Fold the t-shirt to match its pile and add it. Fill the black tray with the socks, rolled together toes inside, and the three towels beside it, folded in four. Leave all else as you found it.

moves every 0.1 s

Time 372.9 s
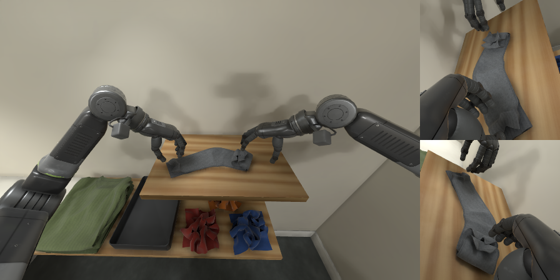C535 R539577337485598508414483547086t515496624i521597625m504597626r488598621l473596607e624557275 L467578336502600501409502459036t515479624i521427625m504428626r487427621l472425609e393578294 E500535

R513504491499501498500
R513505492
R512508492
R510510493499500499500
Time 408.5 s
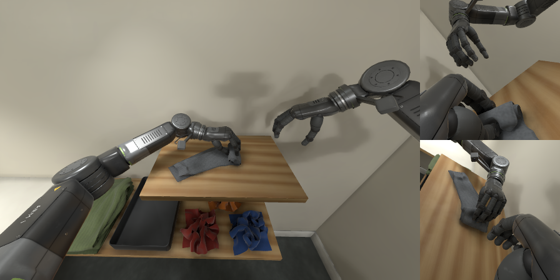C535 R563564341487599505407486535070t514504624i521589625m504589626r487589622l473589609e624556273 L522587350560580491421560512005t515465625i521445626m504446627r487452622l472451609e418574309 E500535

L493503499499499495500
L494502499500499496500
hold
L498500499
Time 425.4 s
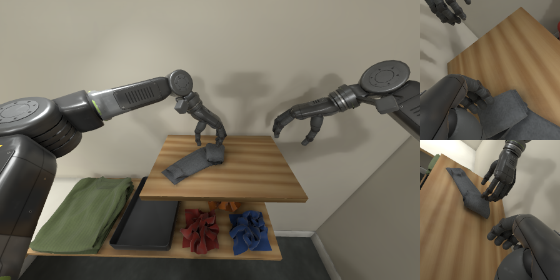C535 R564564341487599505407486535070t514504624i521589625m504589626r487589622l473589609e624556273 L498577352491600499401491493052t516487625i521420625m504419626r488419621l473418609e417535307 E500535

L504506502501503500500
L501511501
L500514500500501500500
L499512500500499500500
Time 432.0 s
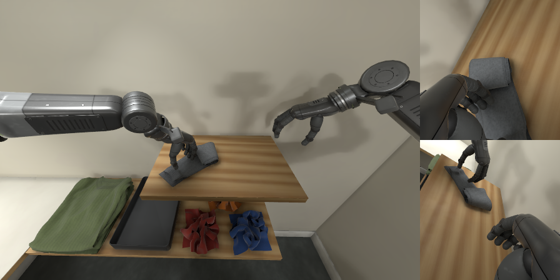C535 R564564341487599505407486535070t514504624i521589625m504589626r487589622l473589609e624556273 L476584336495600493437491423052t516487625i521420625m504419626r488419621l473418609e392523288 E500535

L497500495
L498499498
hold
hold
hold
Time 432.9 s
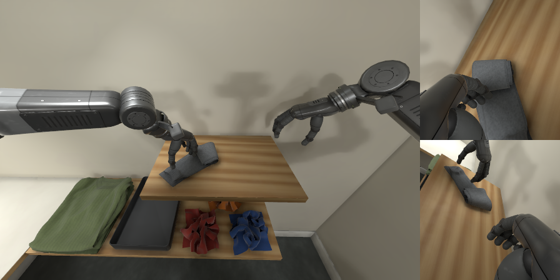C535 R564564341487599505407486535070t514504624i521589625m504589626r487589622l473589609e624556273 L477581336495600493437491423073t515497625i521408625m504409626r488408622l472409608e392522287 E500535

L505487504l500492496
L506491504500501500500i500496500r500495500l500494497
L507495506500503500500
L508497507500506500500l500499500
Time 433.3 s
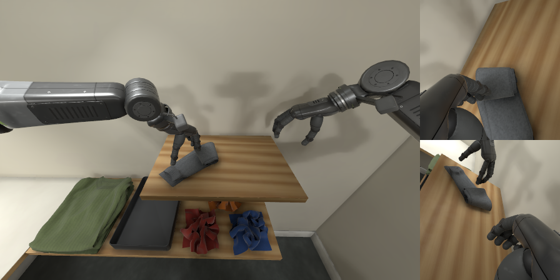C535 R564564341487599505407486535070t514504624i521589625m504589626r487589622l473589609e624556273 L479577338494600493436491424093t515508624i521400626m504399626r487399622l472399604e395521289 E500535

L510498509500507500500
L511498511500507500500
L512499512500507500500e513502511
L513499513501507499500l500499500e514502511
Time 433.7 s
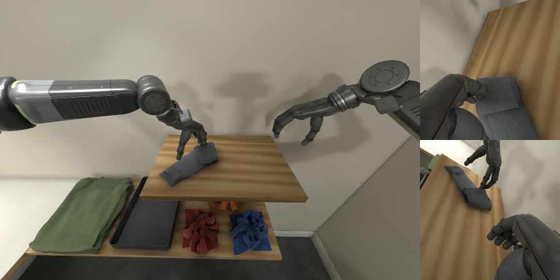C535 R564564341487599505407486535070t514504624i521589625m504589626r487589622l473589609e624556273 L484577342493600493429491430093t515508624i521399626m504399626r487398622l472400605e399522293 E500535

L514499513501507499500
L514499514500507500500
L513499514500508500500
L513499513501507500500
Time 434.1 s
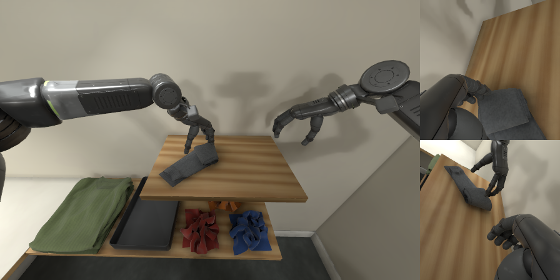C535 R564564341487599505407486535070t514504624i521589625m504589626r487589622l473589609e624556273 L490577349493600494421491439093t515508624i521399626m504399626r487398622l472399604e405524298 E500535

L512498512501507499500
L511498511500507499500
L509499509500507499500
L507500507501507500500
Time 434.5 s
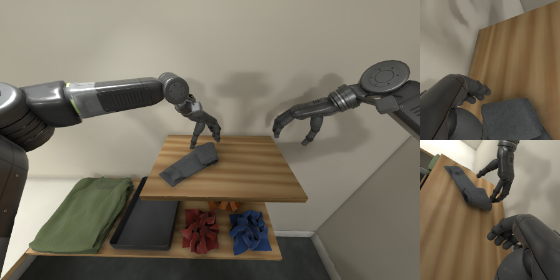C535 R564564341487599505407486535070t514504624i521589625m504589626r487589622l473589609e624556273 L495577354493600495416492447093t515508624i521399626m504399626r487398622l472399604e411527302 E500535

L505499505501507500500
L503499503500507500500
L501502501
L499507500500502500500
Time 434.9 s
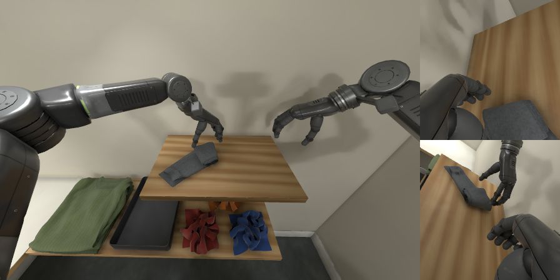C535 R564564341487599505407486535070t514504624i521589625m504589626r487589622l473589609e624556273 L497577355492600496412491453093t515508624i521399626m504399626r487398622l472399604e413529304 E500535

L498513499e499504501
L498517499e499505501
L499517499
L499515499
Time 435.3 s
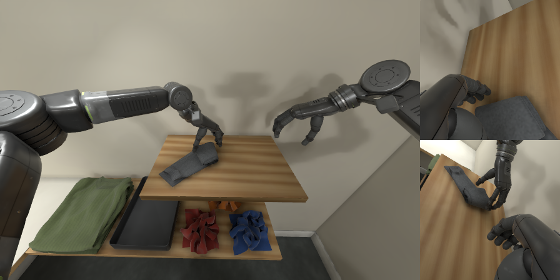C535 R564564341487599505407486535070t514504624i521589625m504589626r487589622l473589609e624556273 L497584355492600496412492454093t515508624i521399626m504399626r487398622l472399604e413531304 E500535

L499513498
L498511498
L498508499
L499505499
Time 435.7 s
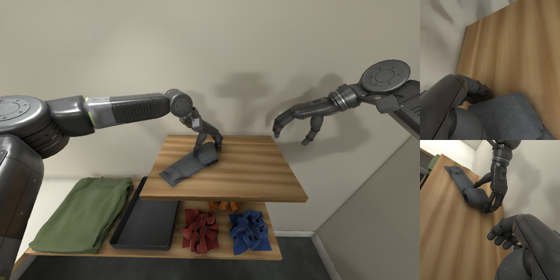C535 R564564341487599505407486535070t514504624i521589625m504589626r487589622l473589609e624556273 L496588355492600496412492454093t515508624i521399626m504399626r487398622l472399604e412534305 E500535

L499503499
hold
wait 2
L500498498t500497500i500501500m500502500r500503500l500499500
L500499498500500499500t500492500i500507500m500508500r500508500l500503502
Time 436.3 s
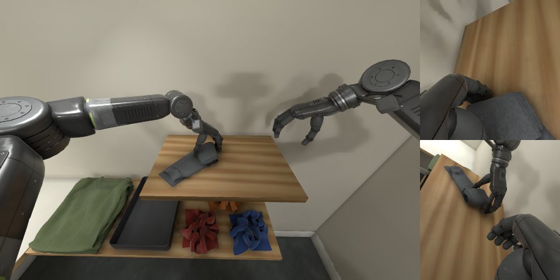C535 R564564341487599505407486535070t514504624i521589625m504589626r487589622l473589609e624556273 L496589355492600496412492454093t515508624i521399626m504399626r487398622l472399604e412534305 E500535

L501499498t500488500i500510500m500511500r500512500l500508504
Lt500489500i500509500m500511500r500512500l500510504
L501499498501501499500t500489500i500509500m500512500r500512500l501509503
Lt500488500i500509500m500512500r500512500l501510502
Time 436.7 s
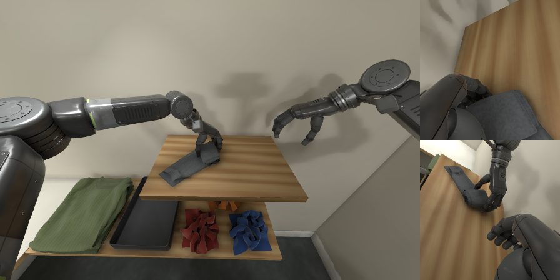C535 R564564341487599505407486535070t514504624i521589625m504589626r487589622l473589609e624556273 L497589355493600496412492454070t515495625i521410626m504411626r488412622l472408608e412534305 E500535

L500499498t500488500i500509500m500512500r500512500l500512501
Lt500490500i500509500m500512500r500512500l500513500
L501499499t500491500i500510500m500513500r500512500l500511500
L501499499t500491500i500512500m500508500r500505500l500511500
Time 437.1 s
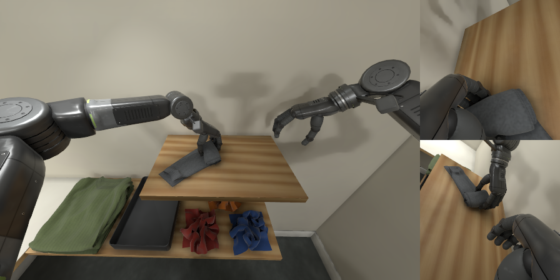C535 R564564341487599505407486535070t514504624i521589625m504589626r487589622l473589609e624556273 L498589355494600497411493454041t515481625i521423626m504428626r488429622l473424609e412534305 E500535

L501499499t500490499i500507499m500506499r500505500l500505500
Lt500496499i500508499r500503500l500505500
L500499499500500501500t500496500m500503500
L500499499t500499500i500503500m500501500r500505500l500506500
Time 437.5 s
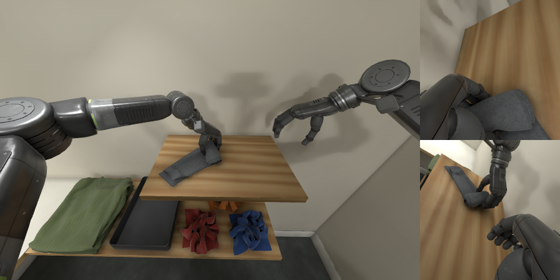C535 R564564341487599505407486535070t514504624i521589625m504589626r487589622l473589609e624556273 L498589355494600497411493455026t515474624i521433625m504434625r488434622l472431609e413534306 E500535

Lt501494499i500503499m500502499r500505500l500505500
L500499500499500500500t501488497i500506498m500504498r500505500l500505500
Lm500504499l500503500
L501499500r500502500
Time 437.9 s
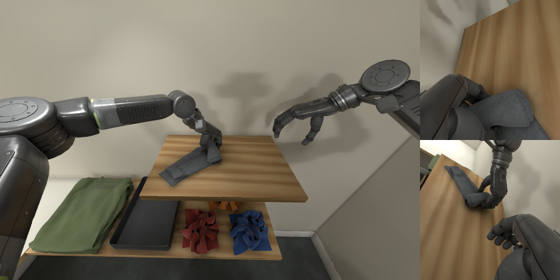C535 R564564341487599505407486535070t514504624i521589625m504589626r487589622l473589609e624556273 L499589355493600496411492455014t516466623i521437624m504437624r488439622l472437609e414534306 E500535

L501499499500500501500i500503500l500501500
L501499499t500497499m500502500r500502500l500501500
L500498499500500502500t500499500l500502500
L500498500t500500501i500501500r500502500
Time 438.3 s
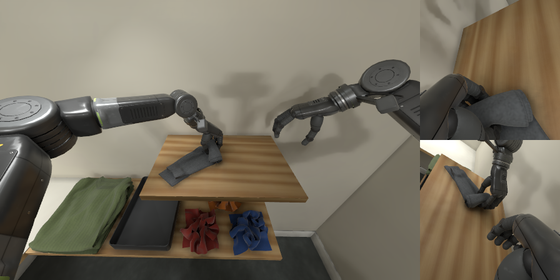C535 R564564341487599505407486535070t514504624i521589625m504589626r487589622l473589609e624556273 L500589355492600496411491455012t516465622i521438624m504438625r487440622l472438609e416534306 E500535

L501499500499500501500t500501501l500502500
L501499500499500501500t500501500r500502500
L501499500499500501500t500501500m500501500
L501499500499500501500l500501500
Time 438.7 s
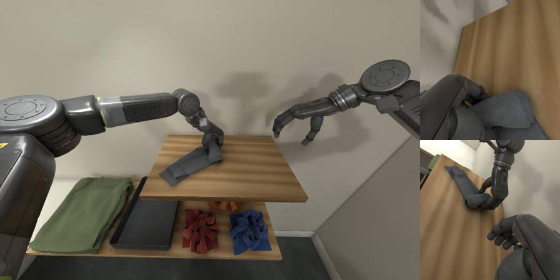C535 R564564341487599505407486535070t514504624i521589625m504589626r487589622l473589609e624556273 L500589356490599494412488455015t516469624i521438625m504439625r487442622l472440609e418534307 E500535

L500499500499500501500t500501501i500500501
L500499499500500502500
hold
Lt500499500i500501500r500501500l500501500
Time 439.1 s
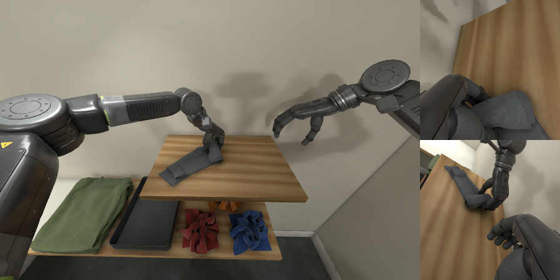C535 R563564341487599505407486535070t514504624i521589625m504589626r487589622l473589609e624556273 L501589356488599494412486455017t516470625i521438626m504439625r487443622l472441609e419533307 E500535

L499499499m500501501r500502500
hold
Ll501501500
Lt500498500i500502500m500501500
Lr500501500
L498499498501500497500m500501500l500501500
L497498498504500491500t500497499m500502499r500502500e484502496
